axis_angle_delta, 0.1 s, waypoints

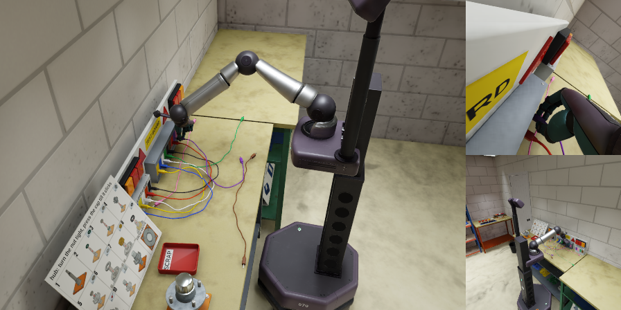R 678 -12 924, 9 1 -100, 10 -99 0, 7, tips 15 35 124, 24 58 125, 6 57 125, -10 43 56, -22 42 51. Base. Camera 63 1468 2070, 19 -76 -62, -97 -24 0

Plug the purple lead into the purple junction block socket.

position: 0.2 0.1 0.0; gripper: 0.0; thumb: 0.1 2.0 -0.8; index: -0.2 -0.8 -0.3; middle: -0.1 -1.1 -0.5; ring: 0.0 0.0 0.0; little: 0.1 -0.1 0.1
base: 0.0 0.1 0.0
